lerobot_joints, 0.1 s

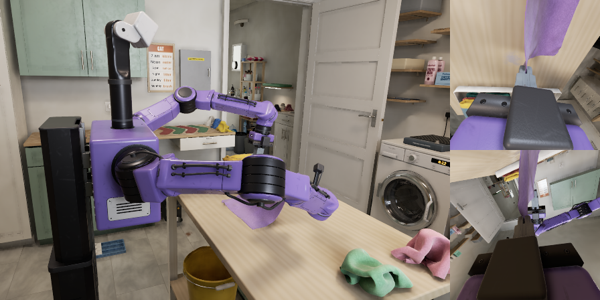R joints 104 45 50 84 52 -64 82, 591 -99 994, 15 99 -3, -98 15 15, 2. L joints 121 16 49 63 -10 -106 -23, 585 144 997, -16 0 -99, -99 -3 16, 2. Torso joints 697. Base. Camera -8 -959 1357, 37 90 -24, 93 -37 2
{"right_j1.pos": 104.3, "right_j2.pos": 45.3, "right_j3.pos": 50.3, "right_j4.pos": 83.8, "right_j5.pos": 51.6, "right_j6.pos": -63.6, "right_j7.pos": 82.4, "right_grip.pos": 2, "left_j1.pos": 121.0, "left_j2.pos": 15.5, "left_j3.pos": 49.3, "left_j4.pos": 62.6, "left_j5.pos": -10.2, "left_j6.pos": -106.2, "left_j7.pos": -22.9, "left_grip.pos": 2, "t1.pos": 696.8, "forward.pos": 0.0, "left.pos": 0.0, "turn_left.pos": 0.0}

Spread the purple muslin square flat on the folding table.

{"right_j1.pos": 99.0, "right_j2.pos": 41.1, "right_j3.pos": 52.4, "right_j4.pos": 75.7, "right_j5.pos": 53.4, "right_j6.pos": -66.3, "right_j7.pos": 79.6, "right_grip.pos": 0, "left_j1.pos": 118.0, "left_j2.pos": 14.0, "left_j3.pos": 49.1, "left_j4.pos": 58.9, "left_j5.pos": -15.1, "left_j6.pos": -101.1, "left_j7.pos": -26.6, "left_grip.pos": 0, "t1.pos": 696.8, "forward.pos": 0.0, "left.pos": 0.0, "turn_left.pos": 0.0}
